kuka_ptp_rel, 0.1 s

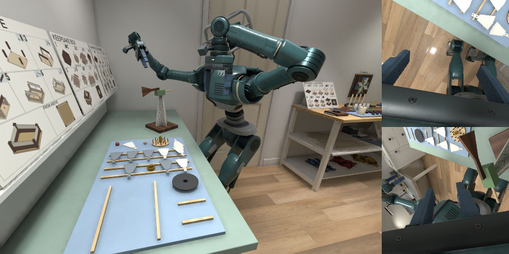R joints 92 50 -43 75 126 -115 -128, 441 -261 1200, -12 71 -70, -7 -71 -70, 36. L joints 141 67 -107 115 -58 109 -129, 331 301 1118, 0 -1 -100, 0 -100 1, 110. Torso joints 336. Base. Camera 746 847 1209, -47 -82 -34, -87 48 4

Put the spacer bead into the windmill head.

R: PTP_REL {A1 -0.03, A2 0.05, A3 0.02, A4 -0.02, A5 0.01, A6 -0.02, A7 -0.05}
L: PTP_REL {A1 0.01, A2 -0.07, A3 0.01, A4 0.01, A5 0.03, A6 -0.01, A7 0.07}
SET_base({forward 2.9, left 10.6, turn_left 0.00})
